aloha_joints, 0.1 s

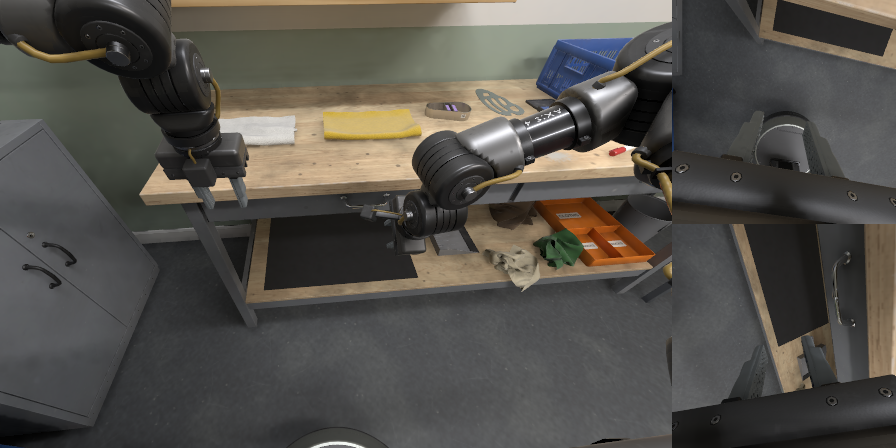R joints 109 26 -119 127 -64 -30 -83, 533 -174 114, 54 6 -84, 84 -1 54, 40. L joints 125 21 -106 108 -77 22 -5, 509 147 264, 14 0 -99, -3 -100 0, 46. Torso joints 625. Base. Head -6 46. Camera 130 -8 576, 69 -7 -72, -10 -100 0
[2.181, 0.367, -1.844, 1.887, -1.338, 0.383, -0.094, 0.42, 1.910, 0.446, -2.069, 2.211, -1.121, -0.528, -1.445, 0.37, 0.625, 0.000, 0.000, 0.000, -0.099, 0.799]

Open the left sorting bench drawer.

[2.181, 0.366, -1.844, 1.887, -1.338, 0.383, -0.094, 0.42, 1.824, 0.471, -2.082, 2.174, -1.052, -0.766, -1.564, 0.37, 0.625, 0.000, 0.000, 0.000, -0.096, 0.796]
